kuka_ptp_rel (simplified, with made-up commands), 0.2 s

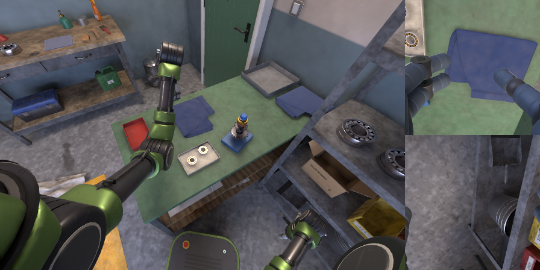R joints 41 -21 106 0 -100 0, 288 -399 723, 32 -27 -91, 68 -60 42, 126, tips 0 -75 146, 12 74 147, -12 74 147. L joints -2 43 91 -26 -100 -150, 693 245 1120, 0 0 -100, 76 65 0, 45, tips 0 31 145, 12 -31 147, -12 -31 147. Torso joints 646. Base. Camera 106 11 1642, 58 9 -81, 15 -99 0

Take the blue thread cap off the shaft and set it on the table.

L: PTP_REL {A1 -0.44, A2 -0.05, A3 -0.04, A4 0.03, A5 0.08, A6 -0.01}
L: GRIP(44.5)
